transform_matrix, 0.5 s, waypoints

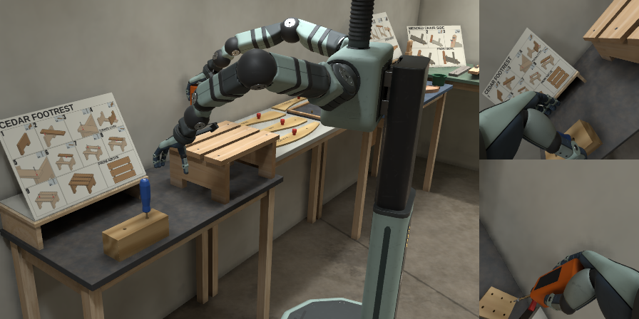R 719 -221 252, 7 3 -100, 100 -5 6, 36, tips 6 15 104, 19 62 105, 4 64 105, -10 67 102. L 494 342 217, 1 0 -100, -99 17 -1, 80, tips 12 7 104, 18 -85 105, 4 -86 105, -11 -86 102. Base. Camera -245 1576 832, 36 -85 -38, -92 -40 2
right matrix: 0.046 0.997 0.065 0.719 0.999 -0.047 0.027 -0.221 0.030 0.064 -0.998 0.252; gripper: 0.036; thumb: 0.006 0.015 0.104; index: 0.019 0.062 0.105; middle: 0.004 0.064 0.105; ring: -0.010 0.067 0.102
left matrix: -0.167 -0.986 0.006 0.494 -0.986 0.167 0.001 0.342 -0.002 -0.006 -1.000 0.217; gripper: 0.080; thumb: 0.012 0.007 0.104; index: 0.018 -0.085 0.105; middle: 0.004 -0.086 0.105; ring: -0.011 -0.086 0.102
base: 0.000 0.000 0.000

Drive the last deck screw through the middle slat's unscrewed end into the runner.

right matrix: -0.042 0.998 0.048 0.680 0.999 0.040 0.033 -0.215 0.031 0.050 -0.998 0.348; gripper: 0.021; thumb: 0.012 0.053 0.090; index: 0.017 0.042 0.099; middle: 0.004 0.051 0.101; ring: -0.010 0.061 0.101
left matrix: -0.167 -0.986 0.007 0.494 -0.986 0.167 0.001 0.342 -0.002 -0.007 -1.000 0.217; gripper: 0.081; index: 0.018 -0.086 0.106; middle: 0.004 -0.085 0.105
